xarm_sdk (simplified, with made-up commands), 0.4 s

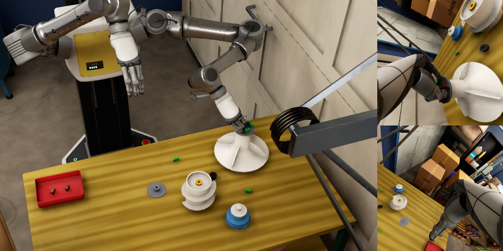R 614 12 527, 0 0 -100, 100 0 0, 104, tips 9 -10 133, 25 112 135, 7 113 135, -11 113 131. L 584 404 171, -3 51 -86, -100 -4 1, 17, tips 15 -27 134, 17 -73 136, 7 -47 80, -11 -43 71. Base. Camera 1824 -237 1544, -67 24 -70, 33 95 1
right.set_servo_cartesian([614.4, 11.7, 527.5, -179.9, 0.1, 90.0])
right.set_gripper_position(850)
right.move_thumb(8.8, -10.0, 133.1)
right.move_index(24.9, 112.2, 134.9)
right.move_middle(6.5, 112.7, 135.3)
right.move_ring(-11.4, 113.1, 131.3)
left.set_servo_cartesian([584.4, 403.6, 171.1, 179.4, 31.0, -88.1])
left.set_gripper_position(141)
left.move_thumb(14.7, -27.0, 134.2)
left.move_index(16.7, -73.4, 135.6)
left.move_middle(7.2, -47.3, 80.3)
left.move_ring(-10.7, -43.0, 71.0)
base.move(0.0, 0.0, 0.0)

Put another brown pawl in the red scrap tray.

right.set_servo_cartesian([614.2, 11.7, 527.5, -179.9, 0.0, 90.0])
left.set_servo_cartesian([583.8, 403.7, 169.4, 179.4, 31.0, -88.1])
left.set_gripper_position(61)
left.move_thumb(16.1, -33.4, 134.3)
left.move_index(16.8, -65.4, 135.6)
left.move_middle(7.1, -47.3, 80.4)
left.move_ring(-10.6, -43.2, 70.6)
base.move(0.1, 0.1, 0.0)
